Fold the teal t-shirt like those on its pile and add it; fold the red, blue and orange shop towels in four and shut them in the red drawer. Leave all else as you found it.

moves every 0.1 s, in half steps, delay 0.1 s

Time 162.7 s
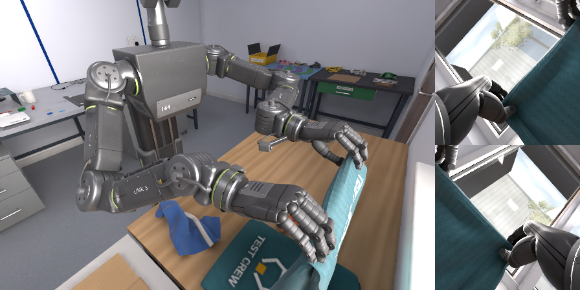C533 R535564286561562450556422472002t516537602i517552605m504551604r489548603l476548592e430588338 L568564326561562450462578550003t514466602i518450605m503451604r489453603l477453592e559556433

R603516414 L603516414e453488433
R575530439 L576530441e458504449
R535546473 L537546475e470516470
R496558507499500501500 L497560508500500500500
R469566528500500503500 L469566528501500501500
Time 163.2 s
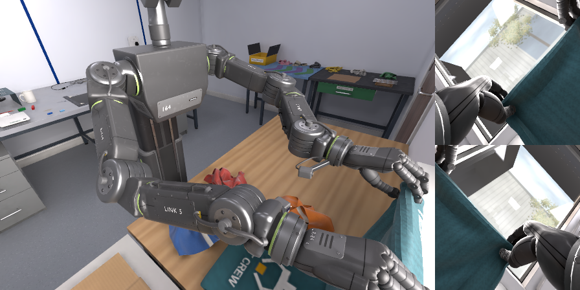C533 R550572272561562450556422472002t516537602i517552605m504551604r489548603l476548592e446579337 L584572312560562450462578550003t514466602i518450605m503451604r489453603l477453592e551557423

R450566544503500503500 L450568544503500503500
R441570551504500504500 L441570551503500506500
R435574556504500504500 L436572558503500506500
R433576558503500506500 L433576558504500504500e506544534
R432580559504500504500 L432580559504500504500e501544530
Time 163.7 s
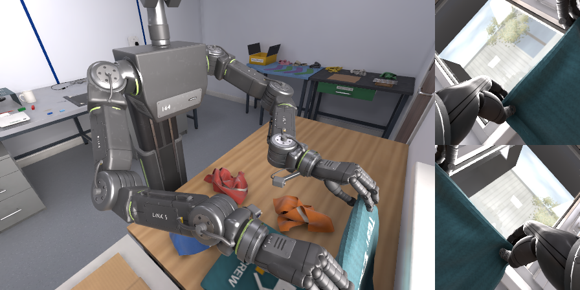C533 R538588282559565451558425470002t516537602i517552605m504551604r489548603l476548592e434593344 L572588322558565451460576551003t514466602i518450605m503451604r489453603l477453592e553567430

R431582558504500504500 L432582559504500504500e497544528
R431586558504500504500 L432586559504500504500e493548527
R436582555503500506500 L436582555504500504500
R455558540 L455558540
R477530523 L476530521
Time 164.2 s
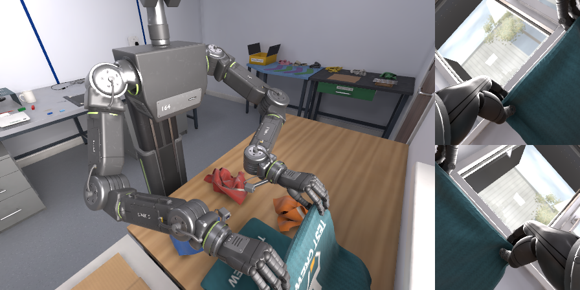C533 R525605293557568453561427468002t516536602i517552605m504550604r489548603l476548592e420604354 L558605333557568453458573554003t514466602i518450605m503451604r489453603l477453592e552576436

Lt501482492
hold
hold
hold
Lm501505498
hold
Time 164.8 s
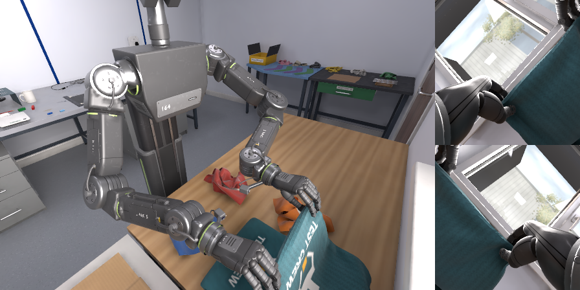C533 R524606294556568453561427468002t516536602i517552605m504550604r489548603l476548592e419605355 L557606334556568453457573554003t514466603i518450605m503451604r489453603l477453592e552577436

hold
R484514513501500501500 L486514514501500501500e493518507
R472530523503500503500 L472530523501500504500e484538516
R460542531504500504500 L462542530503500506500e477552523
R460544531504500504500 L459546532504500504500e472556525
R462546530504500504500 L462546532504500504500e469556525
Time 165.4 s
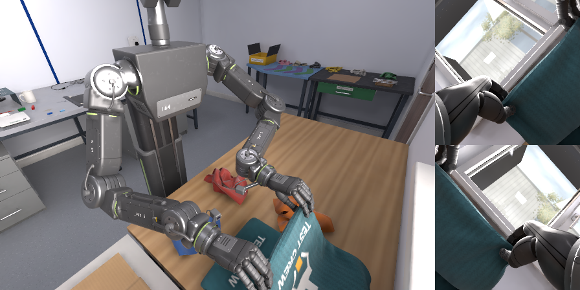C533 R519611297555570454562429467002t516536602i517552605m504550604r489548603l476548592e414607359 L553611337555570454456571555003t514466603i518450605m504451604r489453603l477453592e549584440

R465546530504500504500 L463548531504500504500e467556527
R465548530503500506500 L465548530e465554527
R465548530503500506500 L467548530501500504500e463552528
R466546528 L467548530503500506500e460548528
R469548528504500504500 L469548528e460546528
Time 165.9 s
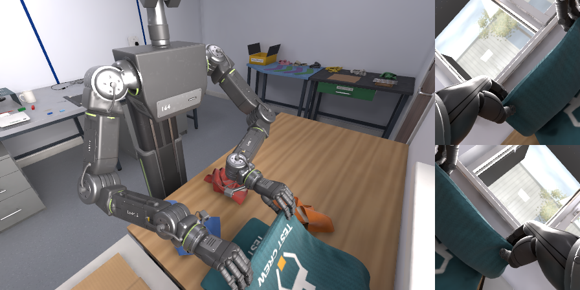C533 R512621303553573456564432465002t516536602i517552605m504550604r489548603l476548592e408609364 L546621343553572456454568557003t514466603i518450605m504451604r489453603l477453592e543593444

R470548527504500504500 L470548527504500504500e459544527
R473546524504500504500 L473546524504500504500e460540525
R476542521504500504500 L476544524504500504500e466532520
R477540520503500506500 L479540521504500504500
R479538518503500506500 L480538520
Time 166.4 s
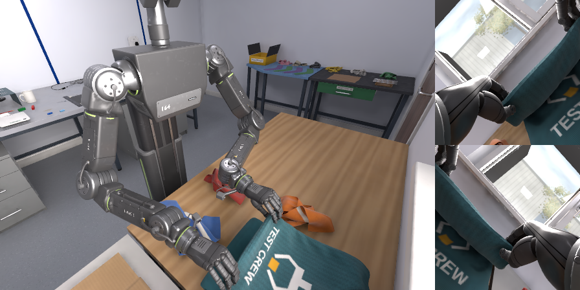C533 R506631308551575458566435463002t516536602i517552605m504550604r489548603l476548592e403610370 L540631348550576458452565559003t515466603i518450605m504451604r489453603l477453592e535602450

R483536517503500506500 L483536517503500506500
R484536516504500504500 L484536516
R487532513504500504500 L487532513503498506500
R492522508 L490522510
hold
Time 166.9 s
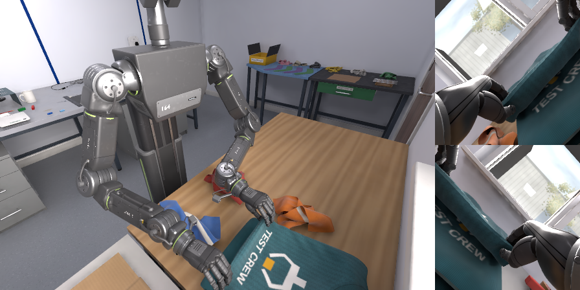C533 R502640311548578460569438461002t516536602i517552605m504550604r489548603l476548592e401611374 L536640351548578460449562560003t515466603i518450605m504451604r489453603l477453592e531605453

hold
hold
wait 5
R494502506 L494502506499500499500
R490506510497500497500 L492506508497500497500
R487508513 L489508511e483512511
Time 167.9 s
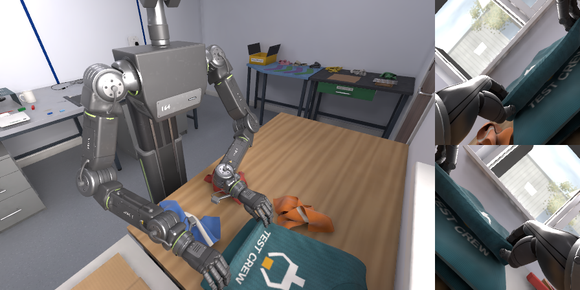C533 R502641312548578460569439461002t516536602i517552605m504550604r489548603l476548592e400611375 L535641352548578460449562560004t515466603i518450605m504451604r489453603l477453592e530606453

R487508513496500496500 L487508513496500496500e479514513
R489506511496500496500 L489508511497500494500e480512511
R492504508496500496500 L492506508497500494500
R494502506 L493504507t501483492
Ri500487496 Lt501483493
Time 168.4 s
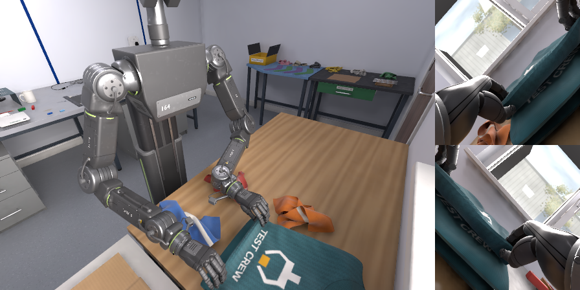C533 R500642314550576458567435463002t516536602i517552605m504550604r489548603l476548592e399612378 L533643354550576459451565559004t515466603i518450605m504451604r489453603l477453592e527608455

R497500503t499510496i500490497m500497499r500500499l500501500 Lt500488495i499509497m500503499r500501499l500499500
Rt497498500i500497499m500501500r500504500l500505500 Lt499499499i499502499m499499500r500497499l500495500
R497498503t496489502i500503500m500505501r500508500l500507500 L499498504t498509501i500496500m499494501r500493499l500491500
Rt496488502i500504500l500507500 Lt498510501i500495500r501492499
Rt497489502m500504501 Lt498509501i500495500m500495501r501494499l500494500
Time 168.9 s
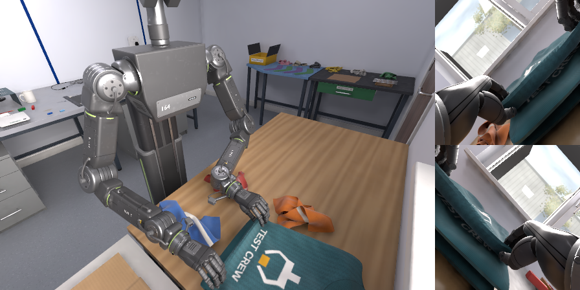C533 R499643314550576458567435463012t514529603i517553605m504553605r489553602l476554592e399612379 L533643354551576459451565559012t514472604i518447605m503447605r489448602l477447592e527608455

Rt499495501m500501500 Lt499504501i500498500m500498500r500497500
Rt500499500
Rt500498500i500502500m500502500r500502500l501503500 Lt500504500i500498500m500497500r500497500l500496500
R500498503t500497500i500503500m500503500r500503500l501504500 L499498501t500505500
Rl500503500 Li500498500r500498500
Lt500505500
Rt501497500i500502500m500502500r500502500l500502500 Lt500506500i500497500m500498500r500497500l500498500
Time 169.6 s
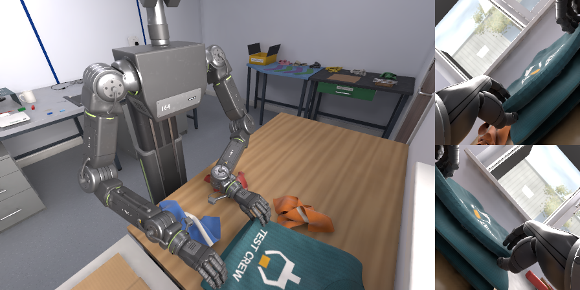C533 R499643314550576458567435463025t512521604i517558605m504558605r489558602l477560592e399612379 L532643354551576459451565559025t512479604i518442605m503441605r490441602l477439592e527608455

R497498503t501495500i500503500m500504500r500504500l500504500 Lt500508500i500496500m500497500l500497500
Rt501494500l500503500 L499500504i500497500
Lt500507501
Rt500495500i500501500l500501500 L499500504t500507501i500499500m500499500r500499500l500499500
R496498507t500495500 L494500506
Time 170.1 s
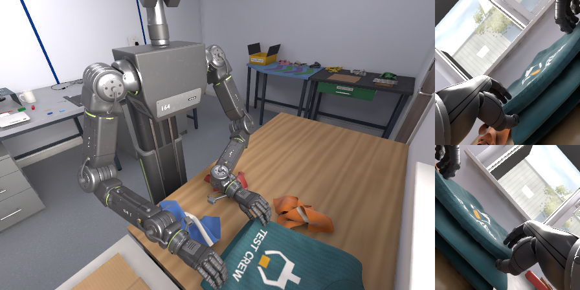C533 R499642314550576458567435463031t513517604i517561605m504562605r489562602l477563592e399612379 L532642354550576458451565558032t512483604i518438605m503438605r490438602l477437592e527608455

R490498510501500501500i500501500m500501500r500501500l500501500 L490500510501500501500t501507501m500499500r500499500l500499500e489508511
R483498517t500495501 L483500517e482512518
R477498520503500503500i500501500l500501500 L476498521501500504500t501507501i500499500m500499500r500499500l500499500e477516525
R472498525503500503500t500495501 L472498525501500504500e472518528
R469498528503500503500i500501500m500501500r500501500l500501500 L469498528503500503500t500507500i500499500r500499500l500499500e466520531
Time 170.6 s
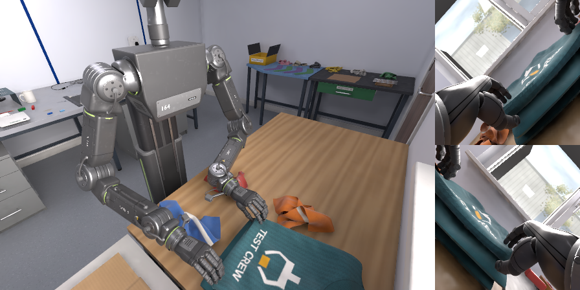C533 R496642317549577459568437462035t513515605i517563605m504563605r489563602l477565592e396611380 L529642357549577459450563559035t513485605i518437605m503437606r490437602l477435592e525610458

R467496527503500503500t500498500 L469498528503500503500m500499500e467518530
R467494527503500503500i500502500m500502500r500502500l500502500 L469496528503500503500t500502500i500498500m500498500r500498500l500498500e466516528
R470490527504500507500t500502500 L470492527504500507500t500497500e463516528
R472486525507500510500t500500499i500503500m500503500r500503500l500503500 L472486525507500510500t500498500i500497500m500497500r500497500l500497500e460514528
R473478524508500511500 L473480524508500511500t500498500e467512524
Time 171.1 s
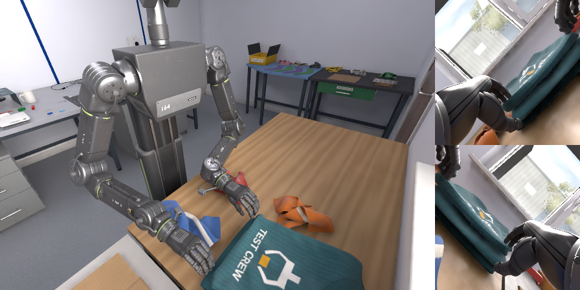C533 R489641322547580461570440460039t513513605i518565605m504565605r489565602l477567592e389610384 L523641362546580461448560561041t513489605i518435605m503435606r490435602l477433592e518613464

R475472523510500513500t500498500i500502500m500502500r500503500l500502500 L473474524510500510500t500501500i500497500m500497500r500497500l500497500
R476468524510500513500i500502500m500502500l500502500 L475468523510500510500
R477464520510500513500t500498500i500503500m500502500r500502500l500503500 L476462521510500513500t500502500i500498500m500498500r500497500l500498500
R477458517513500513500t500498500m500502500r500502500 L480458520511500514500i500498500e482504507
R479454513513500516500t500498500i500502500m500502500r500502500l500502500 L486454520513500516500t500502500i500498500m500498500r500498500l500498500e469506506
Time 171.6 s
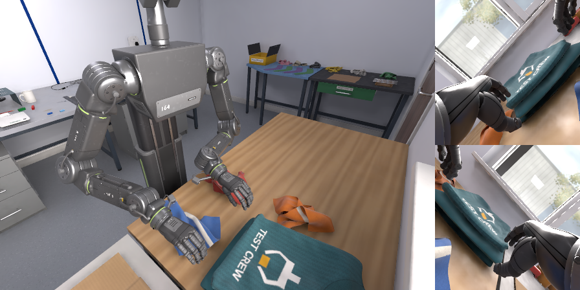C533 R484635327539586467574450456045t513511604i518568605m504568605r489569602l476571592e382606382 L517635367539586467443550565046t513490605i518432605m503431606r490431602l476429592e513615468

R479448507513500516500t500498500i500502500m500502500r500502500 L491448523513500516500t500502500i500498500r500498500e458508506
R477442503514498517500t500498500i500502500m500502500r500502500l500502500 L496442527513500516500t500502500i500498500m500498500l501498500e452508503
R473434499514498517500t500498500i500502500m500502500r500502500 L499434530514500517500t500502500i500498500m500498500r500498500e445508499
R472428494514500517500t500497500i500502500m500502500r500502500l501502500 L503428531514500517500t500503500i500498500m500497500r500498500l500498500e419508490
R470422490514500517500i500502500m500502500r500502500l501500500 L508422531514500517500i500498500r500498500e376502477
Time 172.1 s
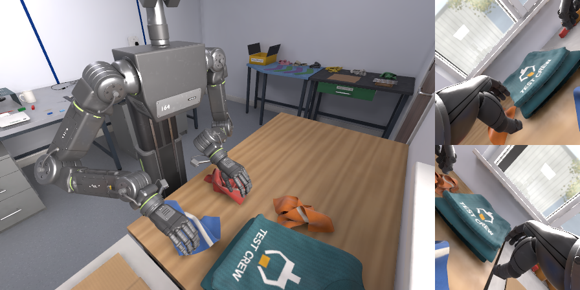C533 R477622327527594478580465452052t512507604i518572605m504572605r489572602l476575592e375596370 L515622373526594477438535570052t513493605i518428605m503428606r489428602l477426592e501617469

R473422487513500516500l500501500 L511428531513498513500e352494467
R482442490508500511500 L510452524508498508500e383488470
Rl500501500 L506476514
hold
hold
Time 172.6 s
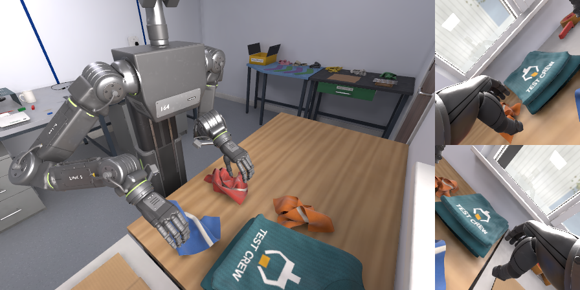C533 R474612325520597483582474450054t512506604i518573605m504573605r489573602l477576592e374589360 L516613376520596483435526572055t513494605i518427605m503427606r489427602l477426592e481616464

R500498503
hold
B498502500
B492508502
L500498506500500500500 B484516504
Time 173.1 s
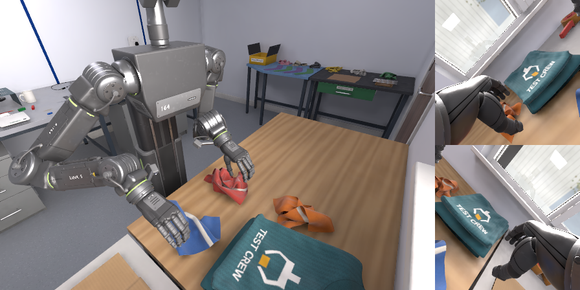C533 R474612326520597484582474450054t512506604i518573605m504573605r489573602l477575592e373589361 L516613377520596483435526572055t513494605i518427605m503427606r489427602l477426592e481616465

B476524506
B468532507
B462538509
B458542510
B455544510
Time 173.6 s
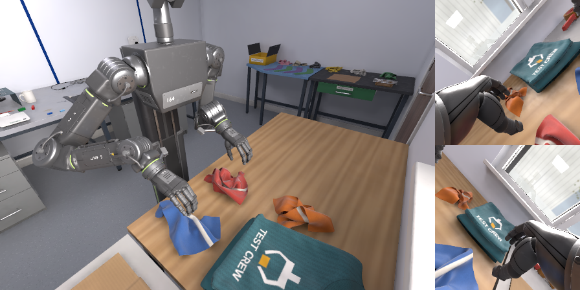C533 R477612350521596484584474452054t512506604i518573605m504573605r489573602l477575592e375589379 L518613402521596483433526570055t513494605i518427605m503427606r489427602l477426592e481616486

L500500500 B453546511
B454545511
B457543510
B460539509
B465534508
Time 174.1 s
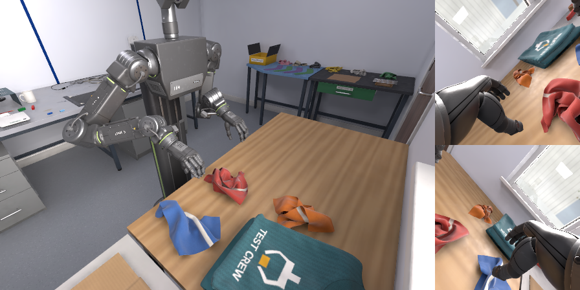C533 R480612388521596484586474455054t512506604i518573605m504573605r489573602l477575592e377589416 L519613442522596484431527567055t513494605i518427605m503427606r489427602l477426592e478616527

B472528507
B480520505
B489512503
hold
hold
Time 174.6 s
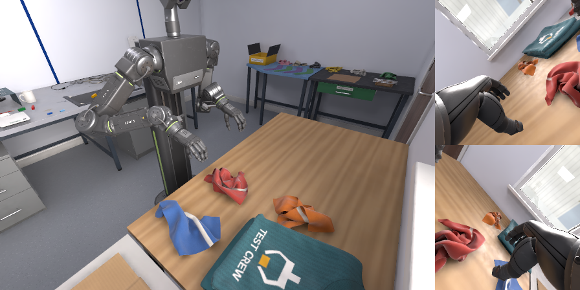C533 R481612403522596485586474457054t512506604i518573605m504573605r489573602l477575592e378589428 L519612457522596484429527566055t513494605i518427605m503427606r489427602l477426592e477616541

hold
hold
hold
hold
hold
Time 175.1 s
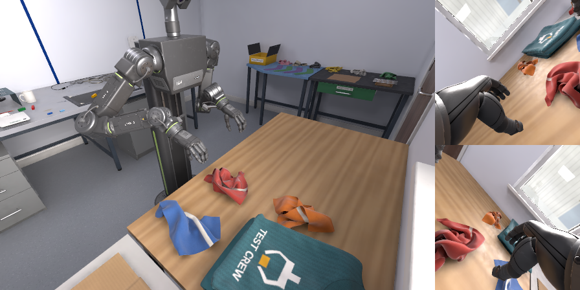C533 R481612401522596485586474457054t512506604i518573605m504573605r489573602l477575592e378589428 L519613456522596485429526566055t513494605i518427605m503427606r489427602l477426592e477616541

hold
hold
hold
hold
R495498491501490502500m500501500 L502510493503514503500e524504501
R491500476501482502500t500499500i500501500r500501500 L505522481505526503500i500501500e551506499
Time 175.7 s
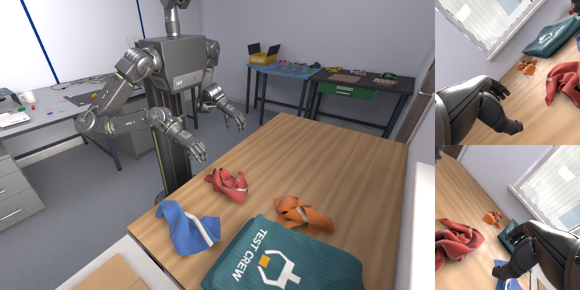C533 R481612401522597485586474457054t512506604i518573605m504573605r489573602l477575592e378588427 L519613456522596485430526566055t513494605i518427605m503427606r489427602l477426592e478616541

R489500465503476503500 L507530471509536505500m500501500e572506499
R489500462503474503500l500501500 L510530468509538505500r500501500e584504497
R489498462503472503500 L510532468511540507500t500495500i500503500m500502500e579500494
R488496463501472504500t500499500m500501500 L510532468509540505500t500499500i500501500m500501500l500500499
R488496463501472504500 L508532469509540505500t500495500i500503500m500502500
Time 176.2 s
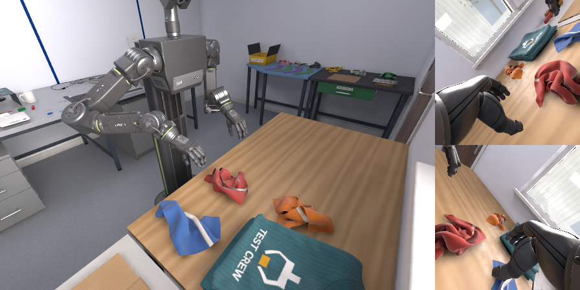C533 R479613395521597490593477471056t512505604i518574605m504574605r489574602l477576591e375576419 L520619450515598487446520582053t513494605i518429605m503428606r489427602l477426592e490617540

R486496462503474503500i500501500r500501500 L507532468509540505500t500501500i500499500m501500500l500501500e569490489
R488498461503474503500 L507532468509540508500l500501500e585486489
R488496461501474502500t500499500m500501500 L507532468509540508500r500501500e595480488
R488498461500474503500 L508532469509540508500l499496499e595474486
R488496461501474502500i500501500r500501500l500501499 L508532469508540506500i500501500l499496498e591468481
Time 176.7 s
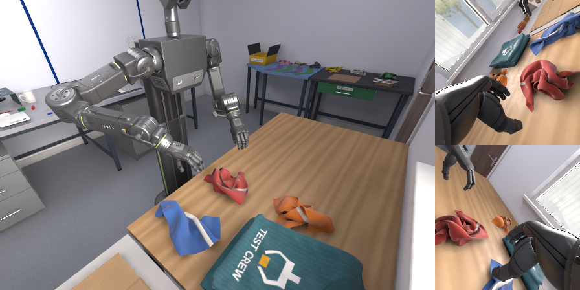C533 R476612385520598496598480492058t512504604i518574605m504575605r489575602l477576591e376559410 L522627442507599492474510596051t513493605i518429605m504429606r489428602l478431593e510614537

R488498463503472503500 L508532469509540505500e586464478
R488498463503472503500t500499500l500502499 L507532468511540507500e581460472
R489498465503472503500 L509532467509540508500t500495500i500503500m499502500e575456465
R490496466501474504500 L508530469509536508500t500499500i499500500m499501500e565454466
R492496478500482503500 L507520481505526506500i500499500e543466474
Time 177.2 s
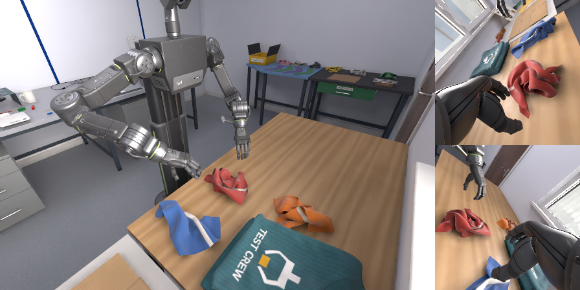C533 R474612378518598501598482510059t512503604i518575605m503575605r489576602l478574592e380565409 L523633436502600498500502600050t513492605i518430605m504429606r489428602l478430593e524607533

L504508492e522480486
R497498500500496500500
hold
hold
hold
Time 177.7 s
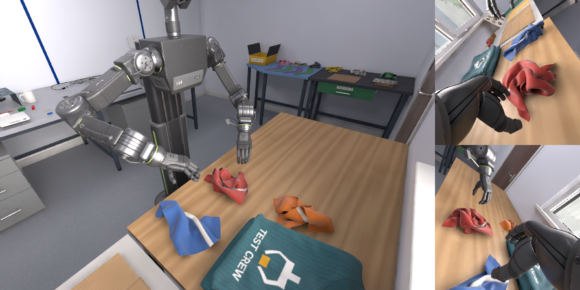C533 R473612375517598503597482518059t512503604i518575605m503575605r489576602l478574592e382568409 L524636433499600500512500599049t513491605i518429605m503430606r489428602l478430593e529603530

hold
hold
R500498506
hold
hold
hold
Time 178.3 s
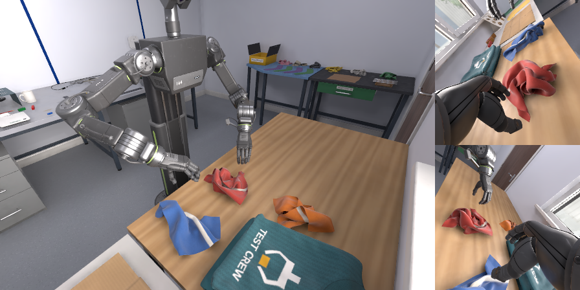C533 R473612375517598503597483518059t512503604i518575605m503575605r489576602l478574592e383568409 L524636433499600500512500599049t513491605i518429605m503430606r489428602l478430593e529603530

L501518502i500501500r500501500
L502534499499500498500m500501500
L502546499497502500500r500501500l499498499
L500546497r500501500l499497499
L502544499496502501500t500495499i500503500m500502499l499499499
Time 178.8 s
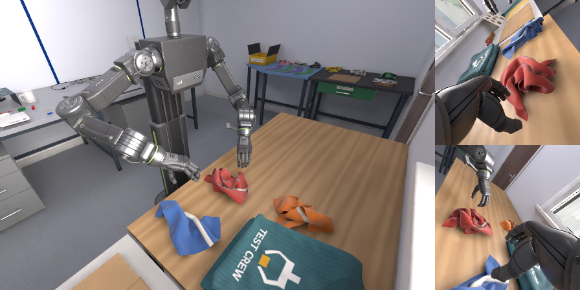C533 R473612375517598503597483518059t512503604i518575605m503575605r489576602l478574592e383568409 L524642432500600499512501599049t513491605i518430605m503430606r490429602l478430593e528604530

L502542499t500499500i500501500m500501500r500501500l499496499
L500538500497502500500t500495500i500503500m500502500r500501500l499498499
L498534501497502500500t500501500i500499500m501500500l500498499
L500532503i500499500l500499499
L500530503497500500500i500499500m500499500l499498499
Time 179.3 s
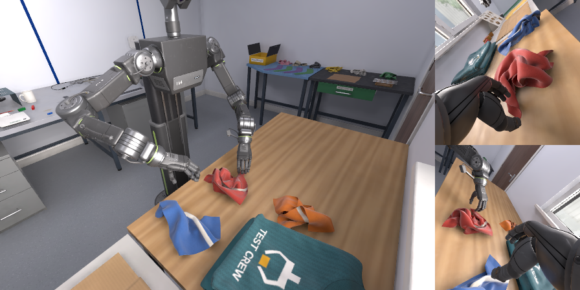C533 R473612375517598503597483518059t512503604i518575605m503575605r489576602l478574592e383568409 L524650432499600497513503599044t513488605i518432605m504432605r490430602l478431593e526605530

L500524503l499498498
L500518503
L500510503
hold
Ll500499500
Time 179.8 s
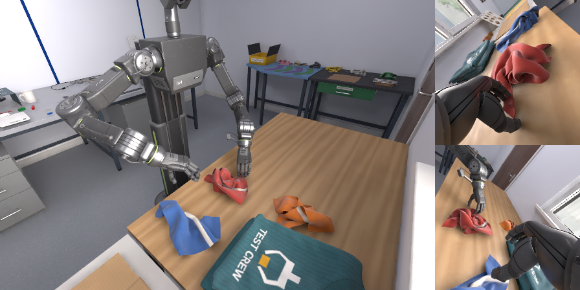C533 R473612375517598503597483518059t512503604i518575605m503575605r489576602l478574592e383568409 L524655432499600496513504599046t513490604i518431605m503432605r490431602l477430591e525606530

hold
Lt500497500i500501500r500505500l500505500
L501502502t500491499i500504500m500502500r500506500l500506500
Lt501486499i500507500m500503500r500505500
Lt501483497i500510499m500505500r500504500l500503500
L500502503t501485497i500511499m500507500r500504500l500504500
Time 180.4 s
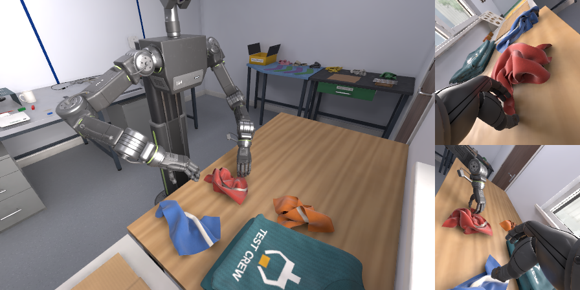C533 R473612375517598503597483518059t512503604i518575605m503575605r489576602l478574592e383568409 L524655431499600496513504599033t513479604i518435605m503434605r490436602l477435592e525606530

Lt499509501i500499500m500501501r500498500l500498500
L500502503t499508503i500499501r500500501l500500501
Lt499511502i500496501m500500501r500499500l500499500
L500502500t500499500i500501500r500505500l500505500
Lt501491498i500504499m500503500r500507500l500506500
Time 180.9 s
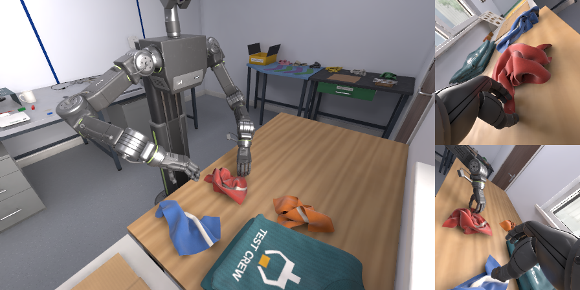C533 R473612375517598503597483518059t512503604i518575605m503575605r489576602l478574592e383568409 L524654431499600496513504599030t512481604i518440605m503438605r490438602l477437592e525606530

L500504497t501484496i500507498m500504499l500505500
Lt501484495i500508498m500504499
L500502500t501489497i500507499m500504500r500502500l500502500
Lm500503500l500502500
L500500500t500496500i499504500m500503500r500502500l500503500
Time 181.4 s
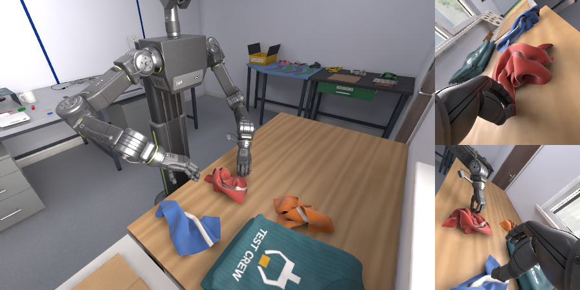C533 R473612375517598503597483518059t512503604i518575605m503575605r489576602l478574592e383568409 L524655430499600496513504599004t514463600i518449603m503443604r490445602l477443592e525605529

Lt500497499i499504499m500503500r500503500l500503500
Lt500496499i500504499m500503500r500504500l500504500
Lm500503500
Li500503500l500502500
Lt500497499i500503499m500502500r500502500l500502500
Li500504499m500502500
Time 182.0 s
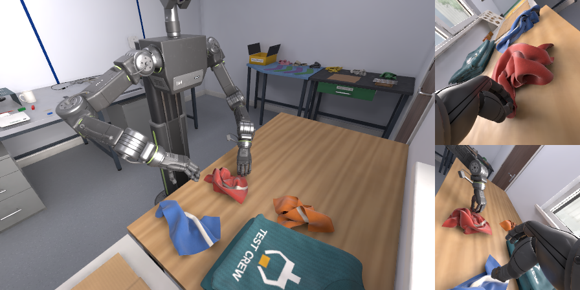C533 R473612375517598503597483518059t512503604i518575605m503575605r489576602l478574592e383568409 L524655430499600496513504599000t513460600i518452603m503448603r490450602l477448592e525605528

Lt501496499r500502500l500502500
Li500504499m500502500
Lt501496499i499505499
L498502501m500502500r500502500l500501500
Lt501495498i499506498l500501500
Lm500502500l500502500
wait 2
Lt502494498r500501500
hold
Li500506498
Lm500502500l500501500
Lt502494497
Lr500501500
Li500507498
